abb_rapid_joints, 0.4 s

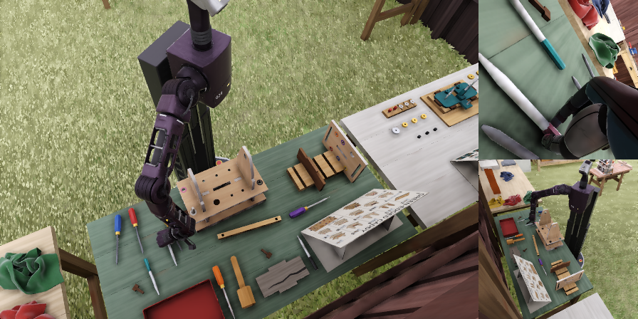R joints 31 67 -102 73 63 -60 149, 146 -505 13, -23 12 -97, -55 -83 3, 3, tips 12 27 104, 13 48 105, 6 37 55, -8 34 50, -18 34 45. Torso joints 873. Base. Camera 567 -636 1300, -25 43 -87, 85 52 1
MoveAbsJ [30.7,66.6,-101.9,72.7,63.0,-60.1,148.5], vmax, fine, tool0;
g_MoveTo 2.8;
Set_thumb [12.2,27.0,104.1];
Set_index [13.4,48.0,105.3];
Set_middle [5.7,36.9,55.0];
Set_ring [-8.2,33.7,50.0];
Set_little [-17.8,33.8,45.0];
Set_torso [872.9];
Set_base [0.0,0.0,0.0];

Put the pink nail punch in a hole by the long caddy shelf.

MoveAbsJ [31.3,65.6,-100.5,65.3,66.7,-59.1,140.7], vmax, fine, tool0;
g_MoveTo 0.0;
Set_thumb [14.2,34.0,102.1];
Set_index [14.4,41.6,103.3];
Set_middle [5.6,36.8,55.1];
Set_ring [-8.2,34.7,48.8];
Set_little [-17.8,34.8,43.9];
